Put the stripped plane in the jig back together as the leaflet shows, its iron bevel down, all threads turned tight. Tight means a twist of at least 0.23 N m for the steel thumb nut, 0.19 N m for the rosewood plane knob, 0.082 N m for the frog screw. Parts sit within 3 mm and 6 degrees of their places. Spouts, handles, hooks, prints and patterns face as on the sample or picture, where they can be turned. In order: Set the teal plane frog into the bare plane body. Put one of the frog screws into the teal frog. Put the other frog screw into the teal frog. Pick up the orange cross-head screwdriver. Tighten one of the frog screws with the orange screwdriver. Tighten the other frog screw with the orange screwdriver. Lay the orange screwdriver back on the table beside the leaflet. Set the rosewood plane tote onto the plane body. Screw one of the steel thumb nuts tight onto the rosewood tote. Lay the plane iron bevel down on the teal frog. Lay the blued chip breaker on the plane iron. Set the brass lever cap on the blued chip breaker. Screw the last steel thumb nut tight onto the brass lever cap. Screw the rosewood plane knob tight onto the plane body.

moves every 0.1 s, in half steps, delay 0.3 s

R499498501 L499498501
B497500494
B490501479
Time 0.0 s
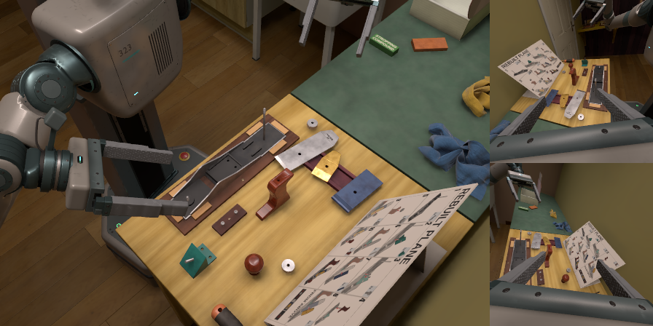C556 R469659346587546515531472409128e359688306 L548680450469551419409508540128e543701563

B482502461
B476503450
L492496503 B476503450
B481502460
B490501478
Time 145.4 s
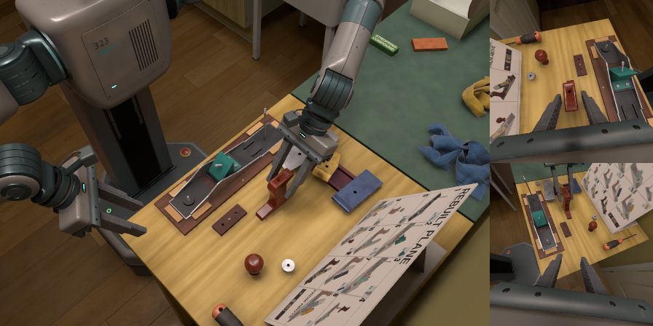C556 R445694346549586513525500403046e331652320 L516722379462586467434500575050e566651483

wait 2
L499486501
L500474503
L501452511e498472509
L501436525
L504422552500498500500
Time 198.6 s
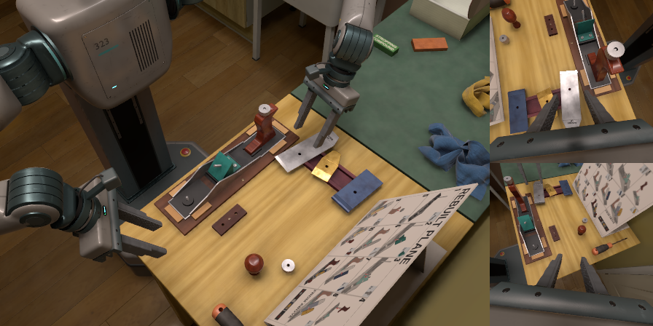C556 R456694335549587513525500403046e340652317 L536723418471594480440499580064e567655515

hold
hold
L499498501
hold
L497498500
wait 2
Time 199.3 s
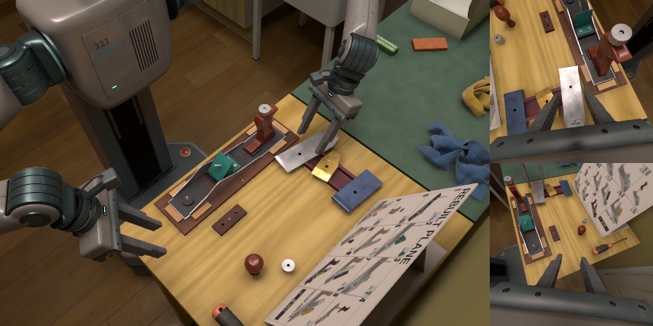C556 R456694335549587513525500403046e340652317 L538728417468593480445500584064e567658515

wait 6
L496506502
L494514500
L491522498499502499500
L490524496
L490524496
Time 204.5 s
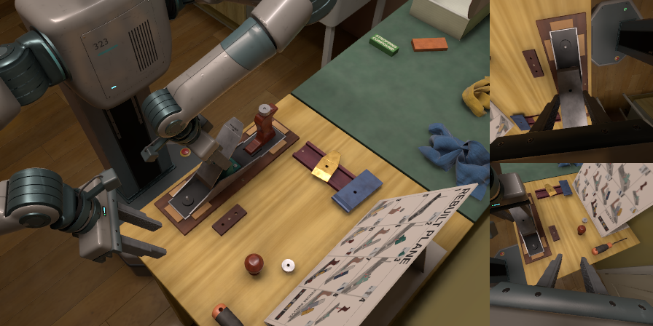C556 R456694334549587513525500403046e340651317 L480715396527592527430500572057e525621427

L502502507504500498500
hold
hold
hold
hold
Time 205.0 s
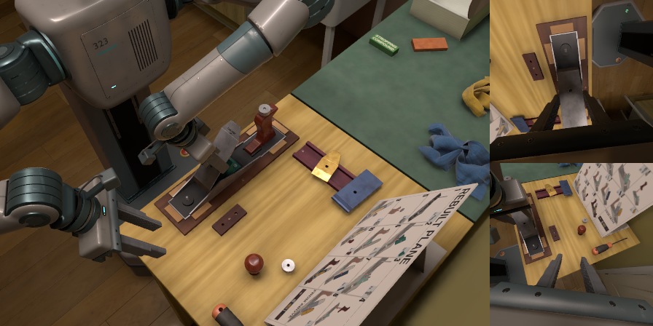C556 R456693335549586513525500403046e340651317 L478716396528593525430501572057e524622425

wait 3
L503504508
L506508511507500498500
L508512512510502498500
L509514514511502497500
L499496501499500501500
hold
hold
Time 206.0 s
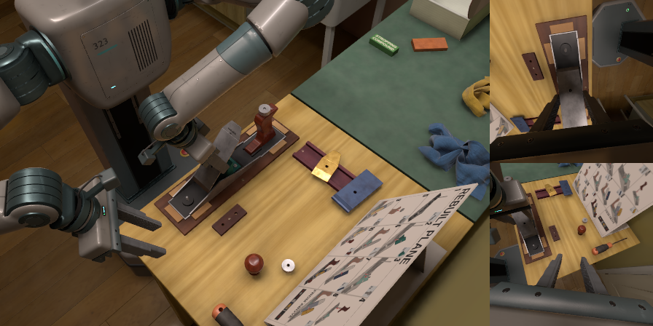C556 R456693335549586513525500403046e340651317 L479716396528593525430501572058e524622425

hold
hold
hold
hold
L500496503
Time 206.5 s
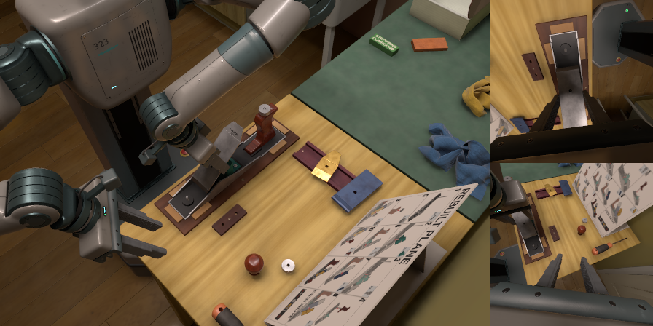C556 R456694335549587513525500403046e340651317 L479717396527593525430501572058e524622425

hold
hold
hold
hold
L502498504
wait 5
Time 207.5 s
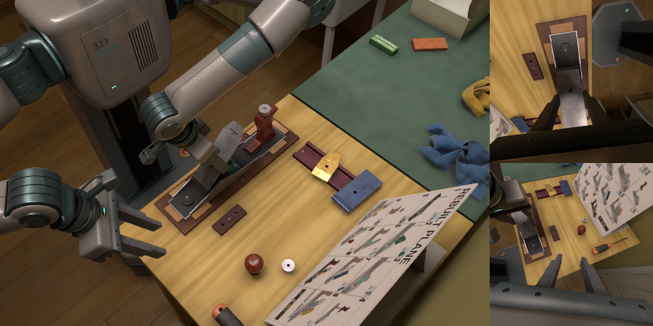C556 R456693335549586513525500403046e340651317 L479716396527593525430501572057e524622425

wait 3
L500496503501500499500
L499498504503500497500
L500502506504500496500
L502506507505500494500
L503506508507500495500
L505506510
L506506508
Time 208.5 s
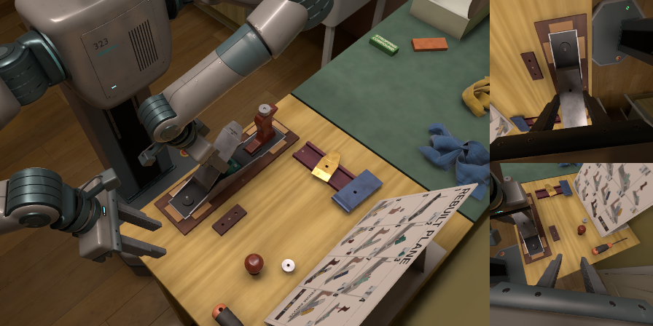C556 R456693335549586513525500403046e340651317 L479717396529592527431501572057e523622424

L508506509
L506506508
L505506510
L505506510
L506506508
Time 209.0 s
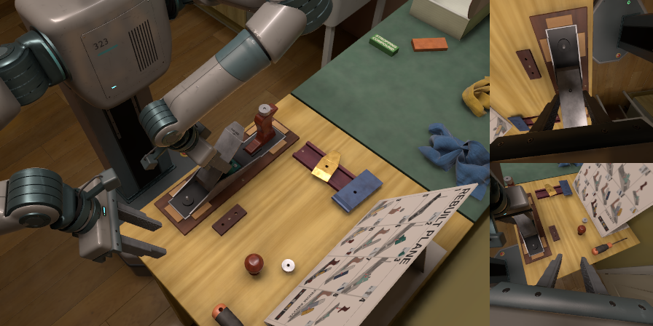C556 R456693335549586513525500403046e340651317 L480719398531591529431500572057e523624423

L508506509
L508506509
L506506508
L506506508
L505506510
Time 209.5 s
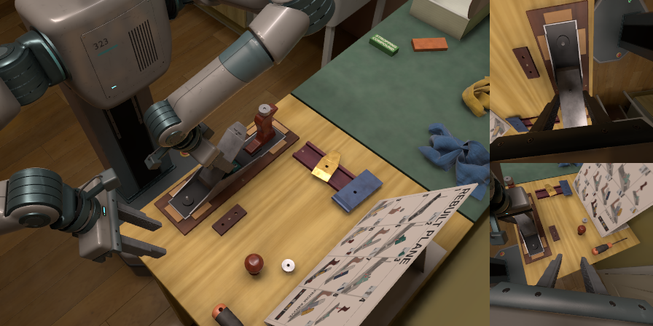C556 R456693335549586513525500403046e340651317 L482721399531591529431500572057e524625424

L505506510
L506504508
L505502507
L500496503
hold
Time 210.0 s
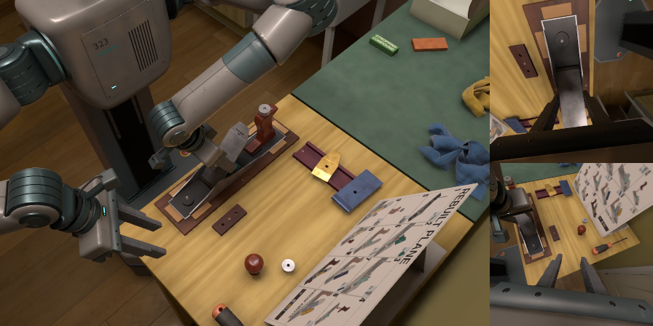C556 R456693335549586513525500403046e340651317 L483723400530591529431500572057e526626424

hold
hold
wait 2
L500498503500500500510
hold
hold
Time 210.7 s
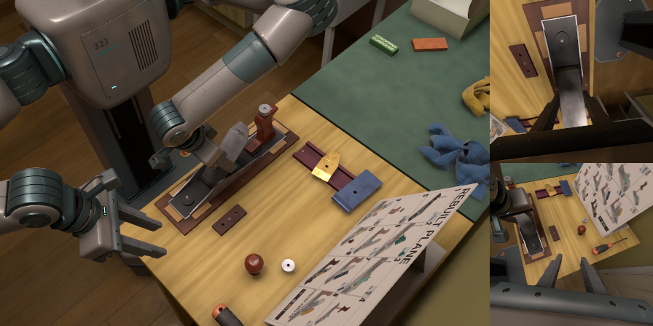C556 R456694335549586513525500403046e340651317 L483723400530591529431500572057e526626424

hold
hold
L500500503500500500492
hold
hold
hold
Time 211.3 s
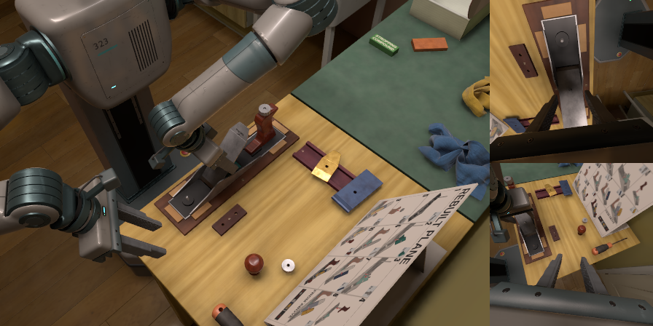C556 R456693335549586513525500403046e340651317 L483723400530591529431500572067e526626424

hold
L496486499
L491472495
L487450488
L486430485497500500500
L503410487495502503500
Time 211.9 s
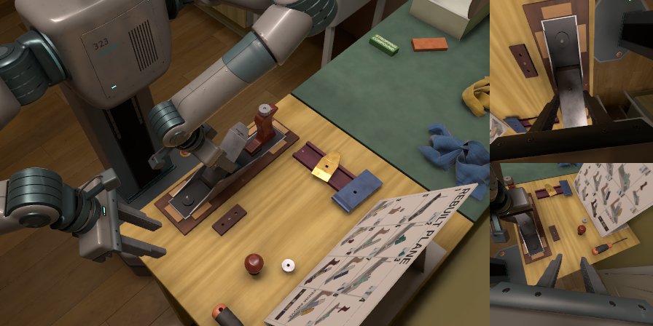C556 R456694335549586513525500403046e340651317 L483722400530591529431500572059e526626424

L528396493493502507500
L555396498491502510500
L579408501488502513500
L598446501485502516500e581494601
L612486500483502519503e591522605
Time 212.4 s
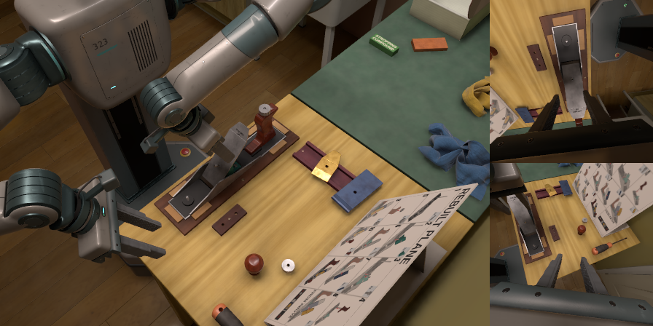C556 R455693334549586513525500403046e340651317 L484704397528592526431500573059e526617429

L619522501483502519500
L622540501483502519500
L619548501483502519500
L618550500481502518503
L618550500481502518500
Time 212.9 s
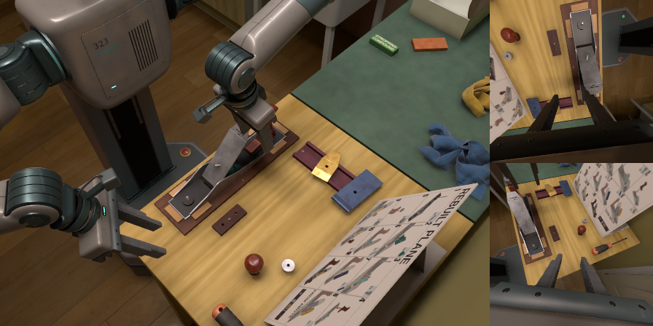C556 R456693335549586513525500403046e340651317 L507698396515598515432499574062e544617452

L618548500481502518500
L619548501481502518500e542568585
L619548501481502518500e533564577
L619548501481502518500e527566566
L618548500481504518504e520564555
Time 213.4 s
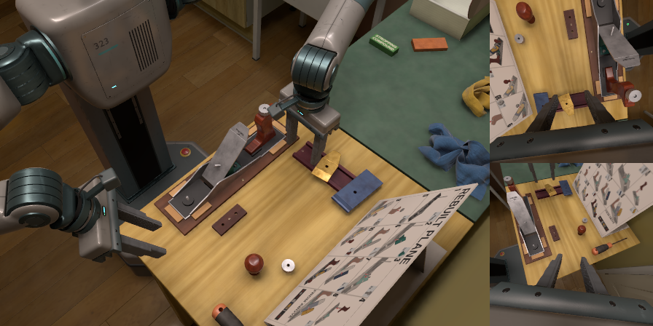C556 R456693335549586513525500403046e340651317 L533709396500600501434499575065e560634474

L618548500480504520500
L615546500481502518505
L606542501483502517500
L594536500485502514500
L571528501488502511500
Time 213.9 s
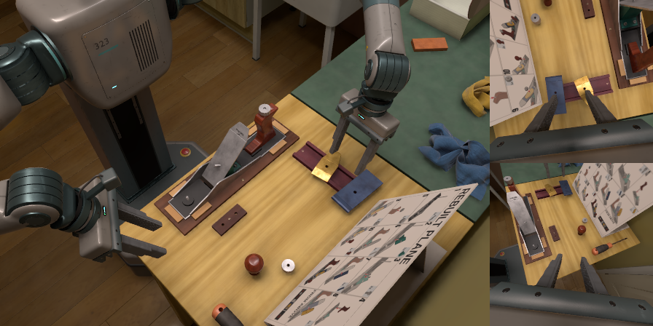C556 R456693335549586513525500403046e340652317 L560720395484598487436499577070e566648488

L548518500492500506500
L524508500495500503500
hold
L501498501
hold
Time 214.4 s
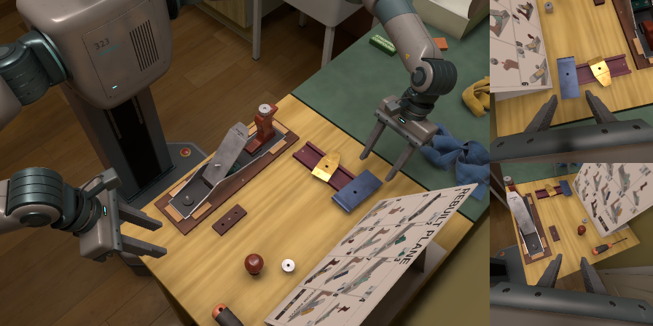C556 R456693335549587513525500403046e340652317 L577727395474594479437500577070e567658491

hold
L499498501
hold
L497498500
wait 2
L496506499
L493516496
L490528494501500501500
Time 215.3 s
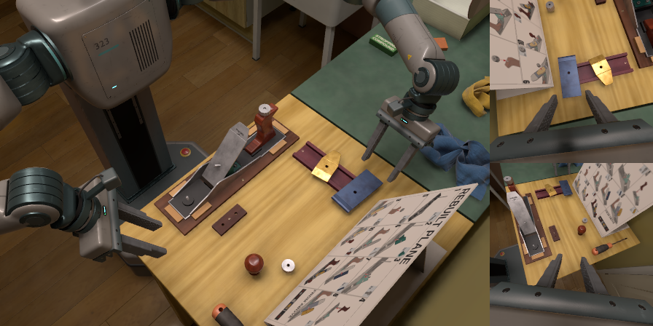C556 R456693335549587513525500403046e340652317 L578727395474594478437501577070e567659491

L488536492
L490536494
L490528496
L493514499
hold
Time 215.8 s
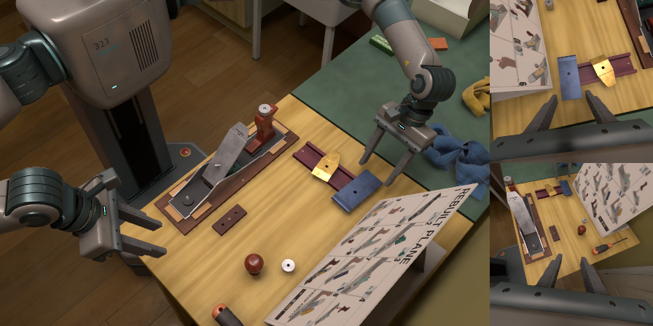C556 R456693335549587513525500403046e340652317 L577732394473594478437500577070e567661489

L499500501
L499500501500500500460
L499500501500500500460
L499498501500500500460
L499498501500500500490
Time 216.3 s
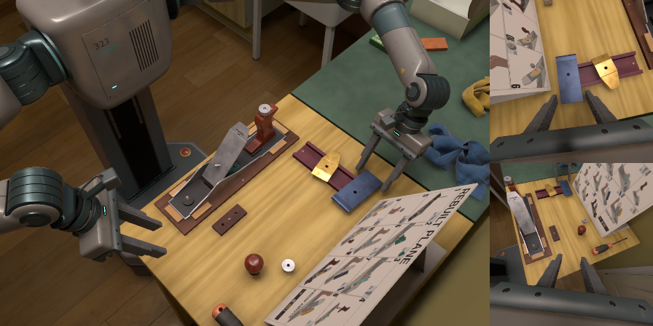C556 R456693335549587513525500403046e340652317 L575736393473594478437500577070e567663489

L499498501500500500490
L499498501500500500490
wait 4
L499486501
L497474503501500499500
L488452505501498496500
L471438512504498490500e500456508
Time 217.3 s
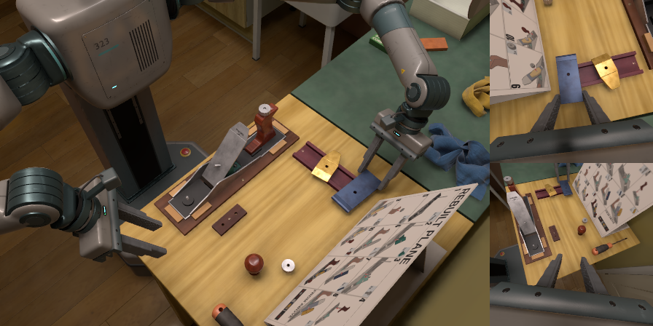C556 R456693335549587513525500403046e340652317 L575736393473594479437499577055e567663488

L445430520509498481500e498436517
L422432530514498475500
L406434534518496471500
L400436534518496471500
L395438527520496472500
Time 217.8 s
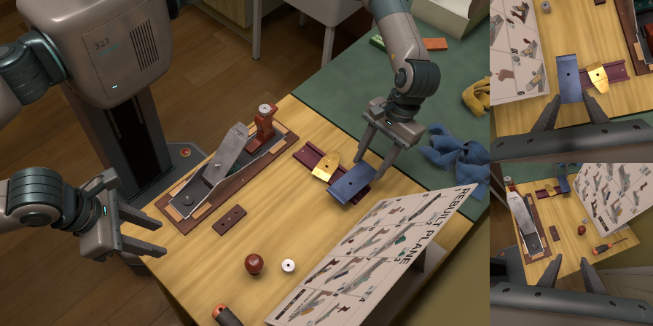C556 R456693335549587513525500403046e340651317 L569725395482597482436502577055e567655491

L394440520518496476500
L390442509517498481500
L387444501518498486500
L383446490515498492500e462438410
L383448481514498496500
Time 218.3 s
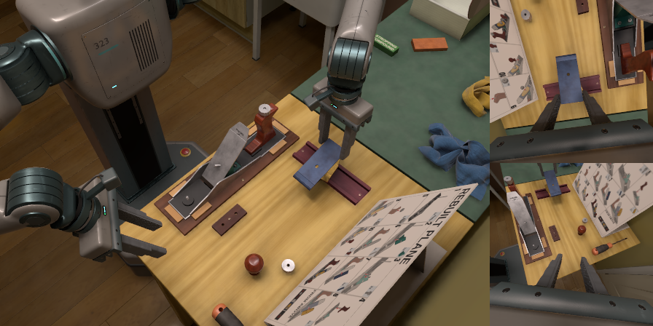C556 R456693335549587513525500403046e340651317 L547712401504600495434506575055e565640488

L382450476514498499500
L384452471513498501500
L385454470513498501500
L384456471513498501500
L381464477514498499500e428462404
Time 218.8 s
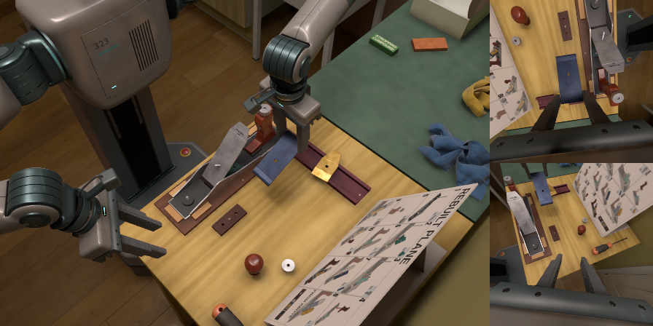C556 R456693335549587513525500403046e340651317 L521700397510599508433501574055e556626469

L380478487515498495500
L390510506516498488500
L407542527517498478500
L436566542514498475500
L462572546511500475500
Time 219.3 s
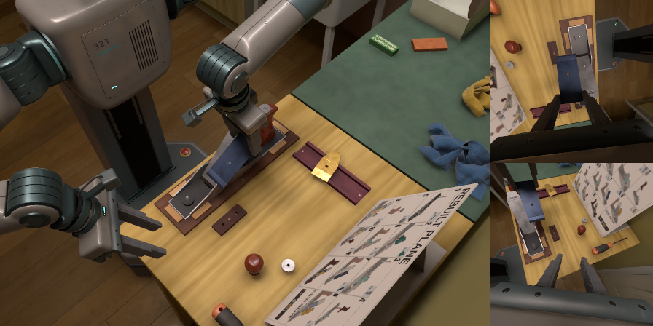C556 R456694335549587513525500403046e340651317 L495693392512597519432494573055e541617447

L484558539507500483500
L493538529505500488500
L497518516
hold
hold
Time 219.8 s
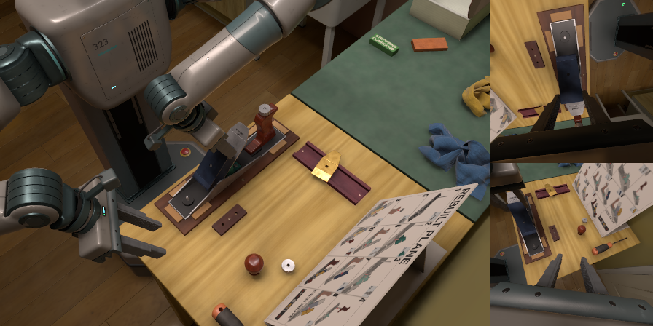C556 R456693335549586513525500403046e340651317 L484706399529591529431499572055e528617431

L500498503500500500500
hold
hold
hold
L500498503
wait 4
L500498503
hold
hold
L502500504
L502502507
L503506508
L505506510
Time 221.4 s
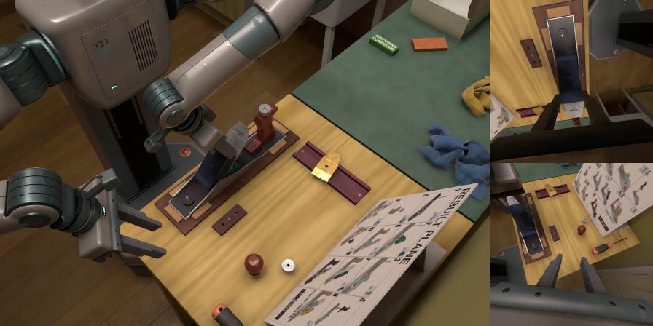C556 R456693335549586513525500403046e340651317 L483708401530591530431500572055e527618429

L508508509e503500503
L508508509e503500503
L508506509e506502502
L506506511
L506508511
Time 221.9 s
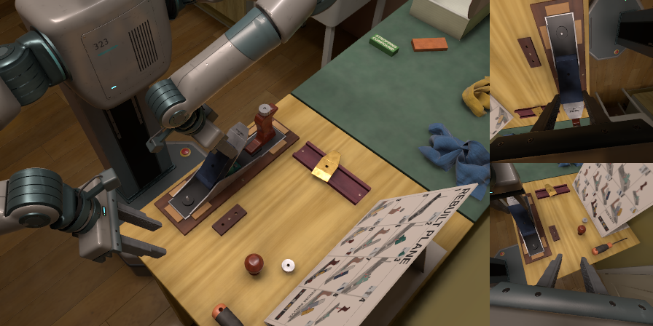C556 R456693335549586513525500403046e340651317 L484710402530591530431500572055e528619430

L505508510
L506508508
L506506508
L508506509
L508506509
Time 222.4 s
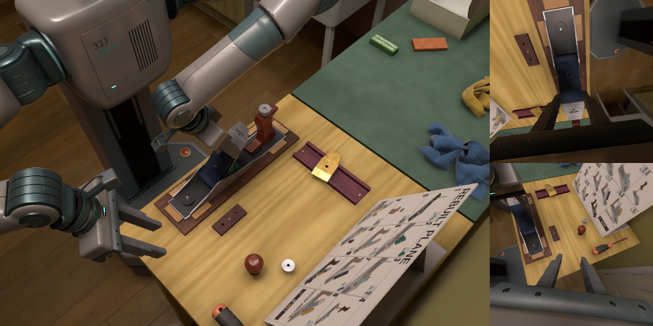C556 R456694335549586513525500403046e340651317 L486712403530591530431500572055e529619431

L506508508
L506506508
L503504508
L500498503
hold
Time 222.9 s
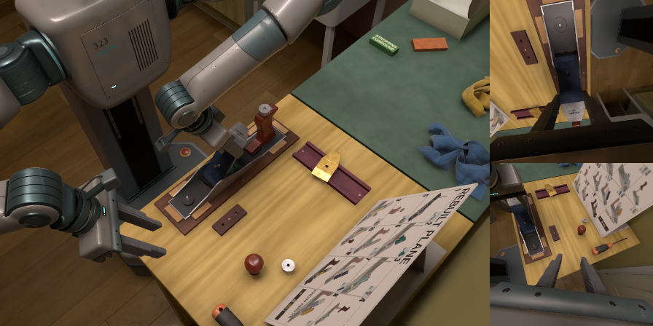C556 R456693335549586513525500403046e340651317 L488714405530591529431500572055e530621431

hold
hold
hold
hold
L499498504500498500512
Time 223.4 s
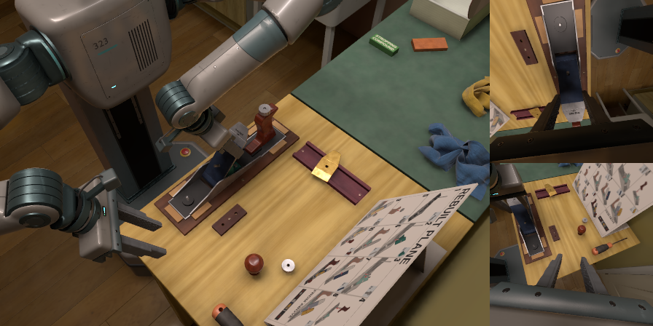C556 R456694335549586513525500403046e340651317 L488714405530591529431500572055e531621432

hold
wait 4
L496488499
L494476495
L488454487499502499500
L488434484497502500500
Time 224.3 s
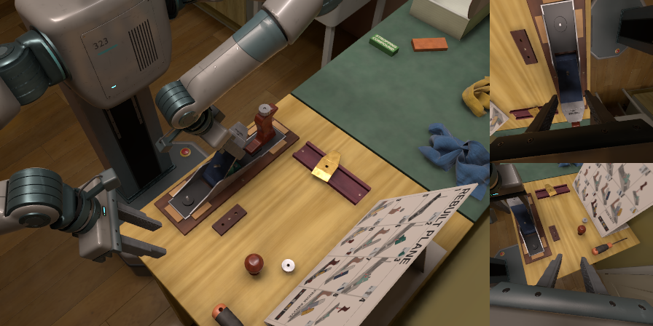C556 R456693335549586513525500403046e340651317 L487714405530591530430500572067e531621431

L502414489495500503500
L524404494491498508500
L552406501485496514500
L574420507480494517500e570478608
L591466509476492521500e588510618
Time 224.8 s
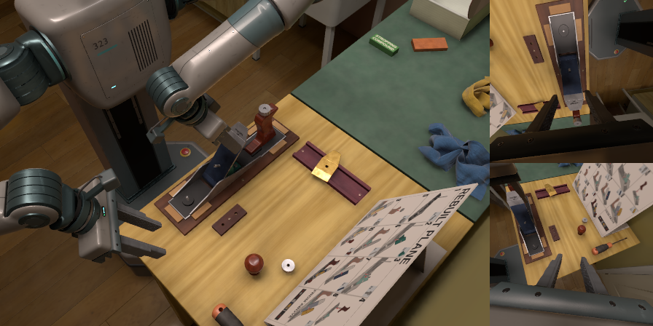C556 R455694334549586513525500403046e340651317 L486701402529592528431501572067e529615433

L600514508474492523497
L601554507474492523500
L599570505473494521500
L598574504474494520500
L597574506474494520500
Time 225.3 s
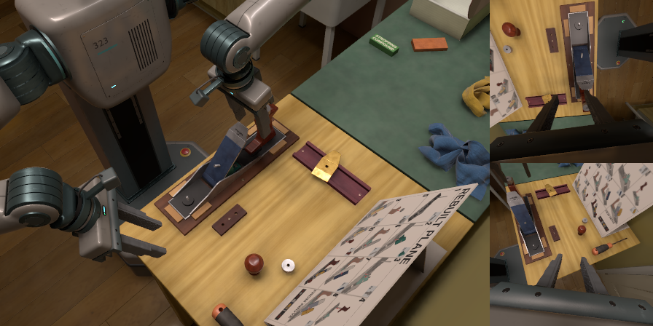C556 R456693335549586513525500403046e340651317 L504692402514598513427501568064e545613457

L597574506476492521500
L597574506473492521500e543588611
L597574506473492521500
L595572507474492520500
L588566506476494518500
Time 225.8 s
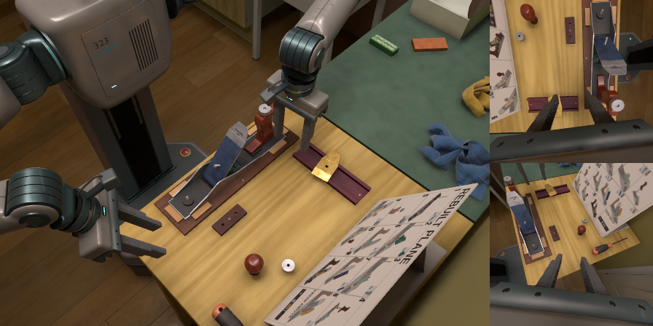C556 R456693335549586513525500403046e340651317 L524707403498600496424502564064e562633482

L578556505480494517497
L558542504484496512500
L538528502489496506500
L517514502495498503500
hold
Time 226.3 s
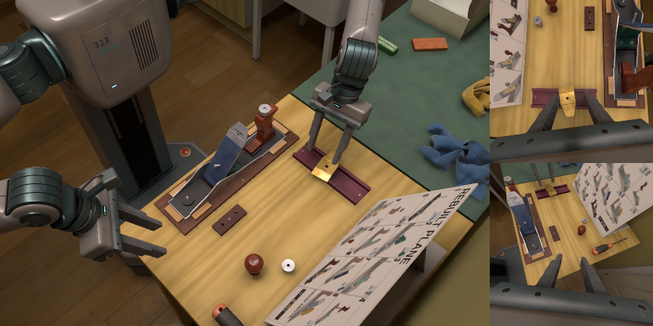C556 R456693335549587513525500403046e340651317 L546724404482595476420500560061e567651503

L501498501
hold
hold
hold
hold
hold
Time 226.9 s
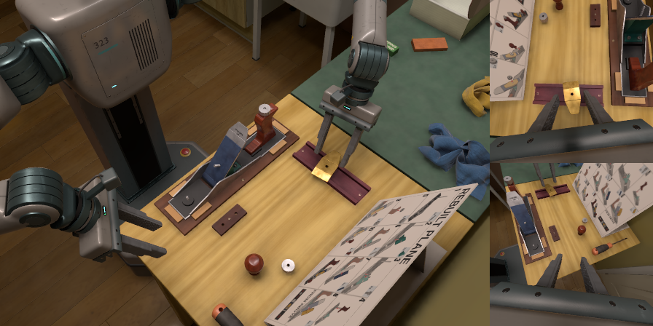C556 R456693335549587513525500403046e340651317 L550727404480594472419500559061e568655507

L496498502
L494498500
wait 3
L497506500
L496516496
L491528492
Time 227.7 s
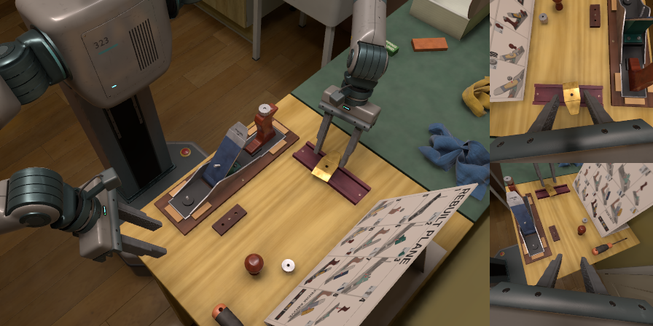C556 R456693335549587513525500403046e340651317 L549727403480594472419500559061e568655507

L490536491
L490534491
L493528493
L496516496
hold
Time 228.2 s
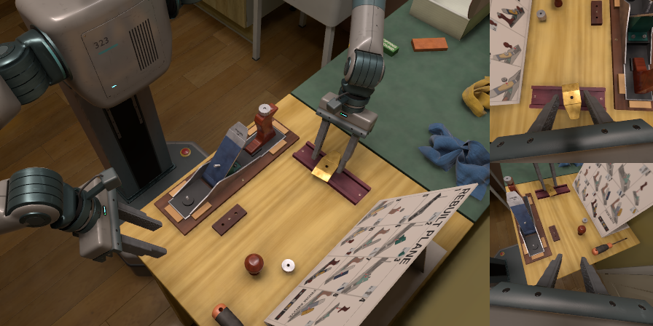C556 R456693335549587513525500403046e340651317 L548732402480594473419500559061e568657505

hold
L499498501499500501460
L499498501499500501460
L500498503500500500460
L500498503500500500490
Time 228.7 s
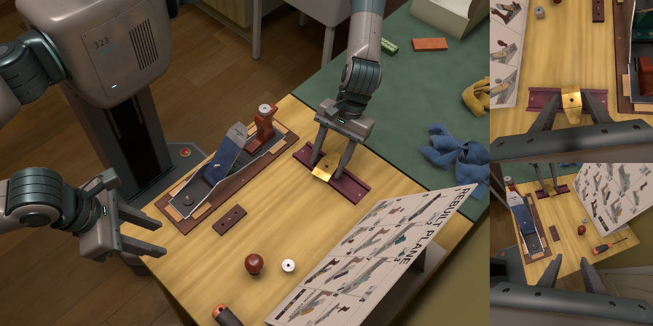C556 R456693335549587513525500403046e340651317 L547735401480594472419500559061e568659503

L500498503500500500490
L499498501500500500490
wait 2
L499486501e500490497
L497470503e498478496
L493444502501502499500e498468496
L484424500503502497500
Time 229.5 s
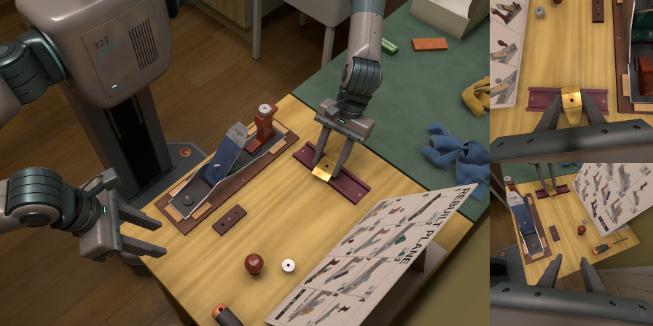C556 R456693335549587513525500403046e340651317 L547735401480594472419500559047e568659504

L470400498505502494500
L454392497509502490500
L437388495515504486500
L423398493519506485500e483416426
L406418491522506482500e473412401
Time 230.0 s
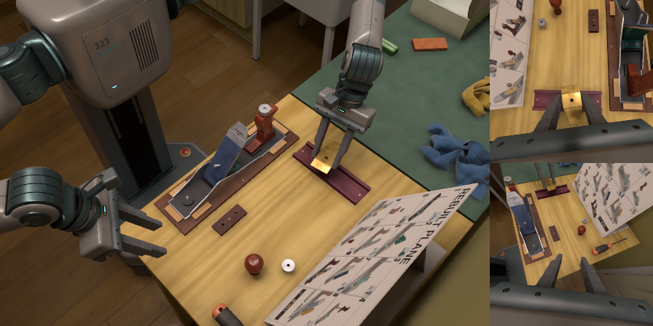C556 R456693335549587513525500403046e340651317 L545723401481595474420500559047e567652503

L392442489524508479500e463412385
L382464489527508476500
L379476489530508476500
L376484489530508476500
L376490489530508476500
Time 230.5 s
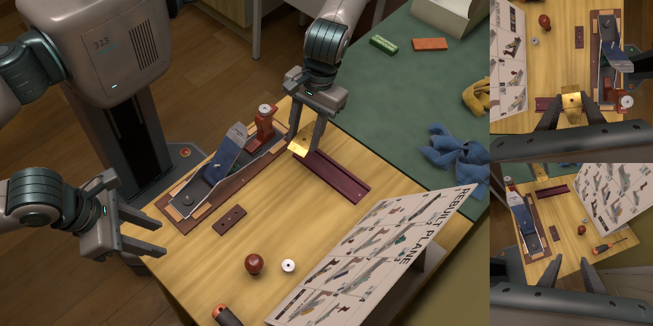C556 R456693335548587513525500403046e340651317 L527703399493599488422502563047e563634486

L378502490528508474500
L380516490527508476500e389470348
L388540491526508477500e388492355
L398560492523506480500e390516365
L417574494519506485500
